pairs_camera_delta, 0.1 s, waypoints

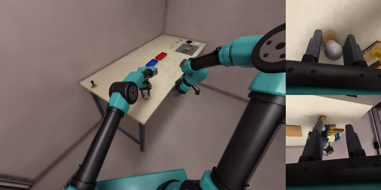R 215 -20 746, -48 55 68, -15 71 -69, 43. L 23 3 916, 11 96 27, -98 15 -15, 42. Camera 703, 0 -70 -72

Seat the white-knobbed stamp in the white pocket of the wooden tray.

R: position x=-1 y=+0 z=+0 rotation rx=+0.0 ry=+0.1 rz=-0.1 | L: position x=+0 y=+0 z=+0 rotation rx=+0.1 ry=+0.0 rz=+0.0 grip=-29
